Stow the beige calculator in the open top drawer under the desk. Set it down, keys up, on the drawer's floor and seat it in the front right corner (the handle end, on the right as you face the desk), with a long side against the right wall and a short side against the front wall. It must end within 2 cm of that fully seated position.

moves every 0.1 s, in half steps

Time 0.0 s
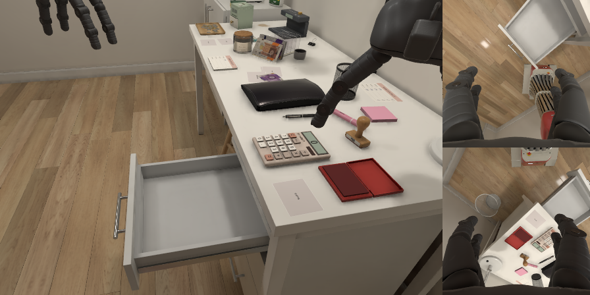C537 R548547321500600500416500555126t518426647i518574647m482574647r482426647e563502242 L430541397500600500583500445126t518574647i518426647m482426647r482574647e363503353

R499496498 L499496498
L508500499
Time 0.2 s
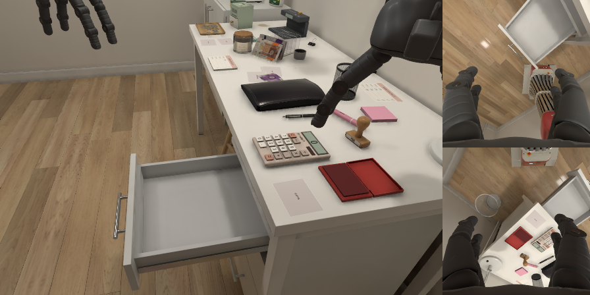C537 R548546321500600500416500555126t518426647i518574647m482574647r482426647e563502242 L430541397500600500584500445126t518574647i518426647m482426647r482574647e363503353

L523508497502504499500e510514513
R499498498 L542516497503508497500e521516519
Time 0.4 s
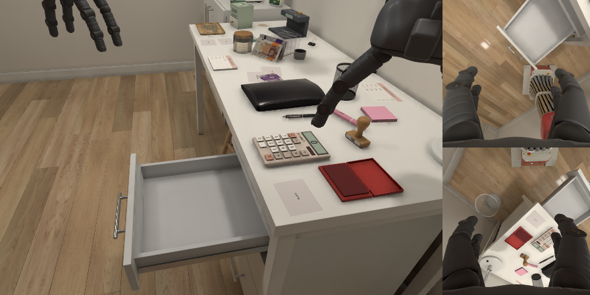C537 R548546321500600500416500555126t518426647i518574647m482574647r482426647e563502242 L434543396501600501582500443126t518574647i518426647m482426647r482574647e365504355

L561526499502510495500
L581532499504514494500
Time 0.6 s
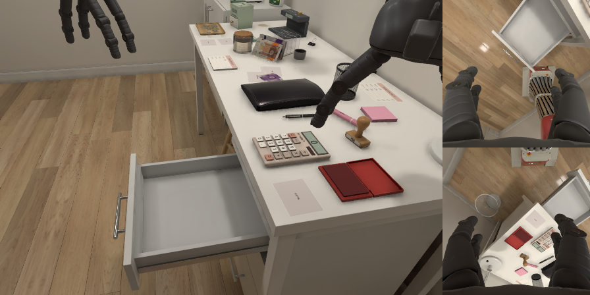C537 R548547321500600500416500555126t518426647i518574647m482574647r482426647e563503242 L441546397503600501580499440126t518574647i518426647m482426647r482574647e368505357

L592536496506516493500
L595538497507520490500
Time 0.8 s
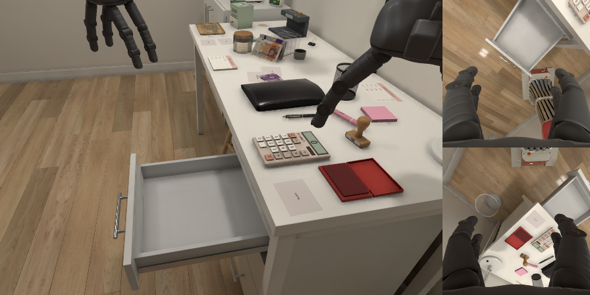C537 R548547321500600500416500555126t518426647i518574647m482574647r482426647e563502242 L452551396505600503576498435126t518574647i518426647m482426647r482574647e375506359

L595540497506522489500
L597540497508522488500e557510514
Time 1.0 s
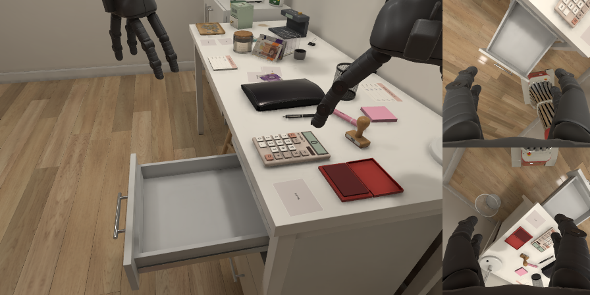C537 R548546321500600500416500555126t518426647i518574647m482574647r482426647e563502242 L463556396509599505570497428126t518574647i518426647m482426647r482574647e381508361

L596540499508522488500e558510512
L598538498508524488500
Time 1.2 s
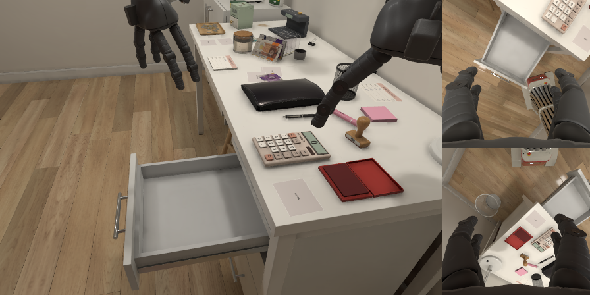C537 R548546321500600500416500555126t518426647i518574647m482574647r482426647e563502242 L474560396514599506563496422126t518574647i518426647m482426647r482574647e388508362

L595540497508526488500
L598540498508526488500t500496500i500504500m500504500r500496500
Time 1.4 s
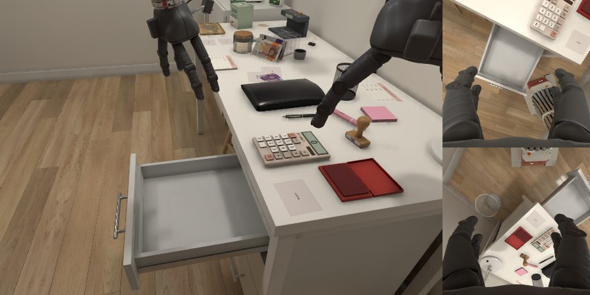C537 R548547321500600500416500555126t518426647i518574647m482574647r482426647e563502242 L485565396518598507555496416126t518574647i518426647m482426647r482574647e395511363

L596538499508524488500t500494502i500509503m500509503r500491503
L597540497508524488500t500482505i500527506m500527506r500473506
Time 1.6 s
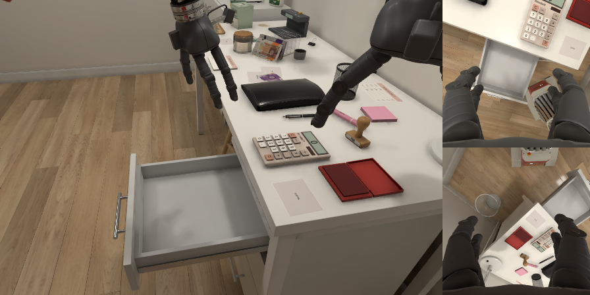C537 R548547321500600500416500555126t518426647i518574647m482574647r482426647e563502242 L496570396523597508546496411121t518569648i518432648m482432648r482568648e403514364

L595540497508524488500t500500499i500500499m500500499r500500499e565530500
L598540498508524488500t500494501i500510502m500510502r500490502e573534496
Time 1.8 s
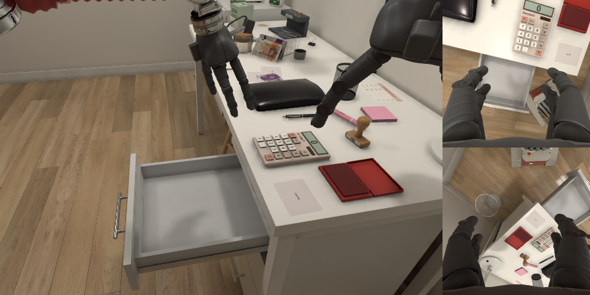C537 R548547321500600500416500555126t518426647i518574647m482574647r482426647e563502242 L507575396528596508538497407109t518564649i518440650m482440650r482560650e411518364

L596540499509520490500t500508497i500487496m500487496r500513496e573538492
L593546498507520490500i500491497m500491497r500509497e577544490
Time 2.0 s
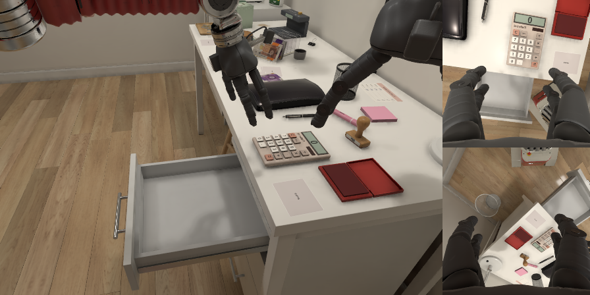C537 R548547321500600500416500555126t518426647i518574647m482574647r482426647e563503242 L518580396532594508530498405114t518566648i518437649m482437649r482563649e419522364

L589552498507518490500
L579554500505514491500
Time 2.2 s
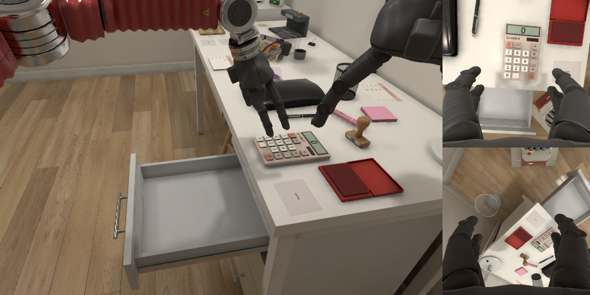C537 R548546321500600500416500555126t518426647i518574647m482574647r482426647e563502242 L527586396536593508524499403123t518570647i518431647m482431647r482569647e428527362

L567558499504512494500
L555554500505508496500
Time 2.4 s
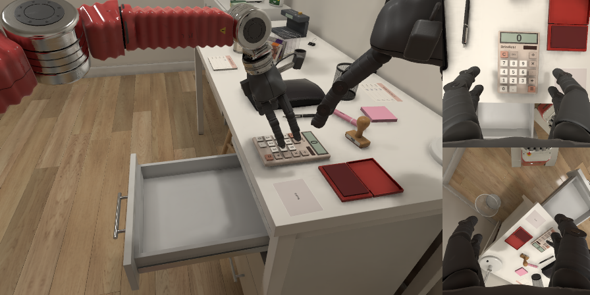C537 R548547321500600500416500555126t518426647i518574647m482574647r482426647e563502242 L535593396537593507520499402124t518570647i518430647m482430647r482570647e436534360

L539544498503502497500
L525532498
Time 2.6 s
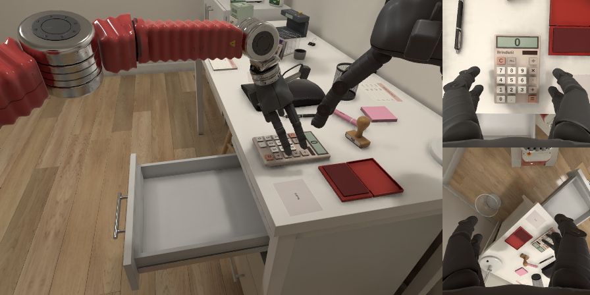C537 R548546321500600500416500555126t518426647i518574647m482574647r482426647e563502242 L538597396538592507519500402124t518570647i518430647m482430647r482570647e441538358

L517522499
L509512500
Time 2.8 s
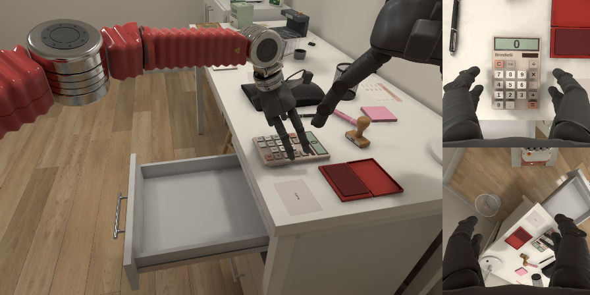C537 R548547321500600500416500555126t518426647i518574647m482574647r482426647e563502242 L540600396538592507519500402124t518570647i518430647m482430647r482570647e443541356

L502502499
hold
